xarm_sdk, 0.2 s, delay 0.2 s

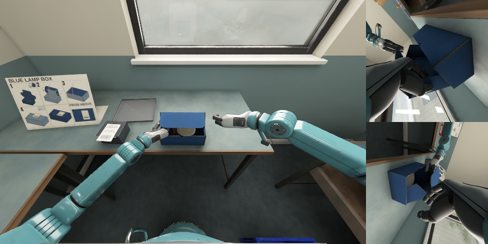R 540 -182 188, 85 8 -53, -10 100 0, 29, tips 15 25 125, 21 69 125, 4 69 125. L 570 108 127, 100 4 -9, -4 100 0, 0, tips 14 -41 123, 21 -54 124, 4 -55 124. Base. Head 0 46. Camera 136 0 578, 69 0 -72, 0 -100 0
right.set_servo_cartesian([540.1, -181.8, 187.6, 179.8, 58.2, -174.7])
right.set_gripper_position(258)
right.move_thumb(14.7, 24.8, 124.6)
right.move_index(21.1, 69.1, 125.3)
right.move_middle(4.3, 68.8, 125.3)
left.set_servo_cartesian([570.0, 108.0, 126.7, -177.0, 84.8, -175.0])
left.set_gripper_position(0)
left.move_thumb(14.4, -40.5, 123.0)
left.move_index(20.9, -53.8, 124.1)
left.move_middle(4.0, -54.6, 124.3)
base.move(0.0, 0.0, 0.0)
head.move(0.0, 46.1)

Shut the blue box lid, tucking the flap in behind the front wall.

right.set_servo_cartesian([591.1, -145.9, 222.0, 179.4, 36.0, -177.7])
right.set_gripper_position(262)
right.move_thumb(14.8, 24.5, 124.7)
right.move_index(21.1, 69.3, 125.3)
right.move_middle(4.3, 68.9, 125.2)
left.set_servo_cartesian([571.1, 108.1, 125.4, -177.7, 84.7, -175.6])
left.move_thumb(17.3, -50.8, 119.6)
left.move_index(20.5, -47.3, 121.3)
left.move_middle(4.2, -52.0, 123.4)
base.move(0.1, 0.1, 0.0)
